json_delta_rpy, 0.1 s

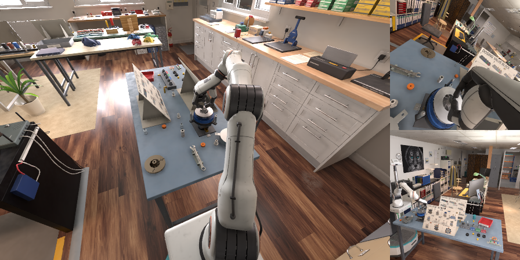R 665 -193 156, -2 0 -100, 28 96 -1, 0, tips 24 51 154, 26 79 156, 9 62 98, -14 58 88, -30 57 79. Base. Head -22 45. Camera 18 124 689, 66 -27 -71, -37 -93 0

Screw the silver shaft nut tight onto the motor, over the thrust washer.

{"arm": {"position": {"x": 0.0, "y": -0.9, "z": 0.0}, "rotation": {"roll": 0.0, "pitch": 0.2, "yaw": -9.0}}}
